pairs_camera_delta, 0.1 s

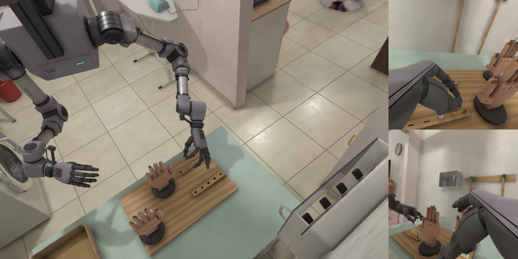R -417 164 1002, 82 13 56, 56 5 -83, 96, tips 15 -12 123, 26 105 124, 5 106 125, -16 106 122, -40 102 103. L -31 124 1119, -51 79 35, -59 -62 52, 24, tips 20 -38 123, 21 -51 124, 5 -104 125, -20 -144 97, -44 -122 85. Base. Camera 1082, -11 -59 -80

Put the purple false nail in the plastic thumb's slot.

R: position x=+0 y=+0 z=+0 | L: position x=-38 y=-2 z=-40 rotation rx=-2.2 ry=-2.5 rz=+1.5 grip=-15 thumb thumb_x=+1 thumb_y=-6 thumb_z=-2 index index_x=-1 index_y=+6 index_z=-2 ring ring_x=+0 ring_y=+0 ring_z=+0 little little_x=+0 little_y=+0 little_z=+0 | base forward=+0 left=+0 turn_left=+0.0
